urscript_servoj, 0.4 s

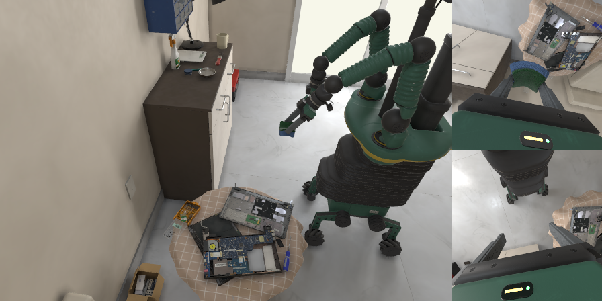R joints -24 11 2 118 -1 51 27, 380 -41 844, 0 0 -100, 0 100 0, 110. L joints -2 -2 -10 125 10 23 -15, 509 241 935, 56 1 -83, -2 100 0, 63. Torso joints 478. Base. Camera 613 1347 1742, 12 -74 -66, -99 -16 0
servoj([-0.4260, 0.1966, 0.0435, 2.0627, -0.0132, 0.8839, 0.4773]) # right
rq_move(0) # right
servoj([-0.0296, -0.0330, -0.1766, 2.1781, 0.1754, 0.4069, -0.2683]) # left
rq_move(109) # left
set_torso([0.478])
set_base([0.000, 0.000, 0.0000])

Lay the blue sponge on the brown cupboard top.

servoj([-0.4149, 0.1940, 0.0394, 2.0686, -0.0065, 0.8793, 0.4576]) # right
servoj([-0.0350, -0.0327, -0.1651, 2.1751, 0.1446, 0.4072, -0.2295]) # left
rq_move(112) # left
set_base([0.025, -0.024, -0.0002])
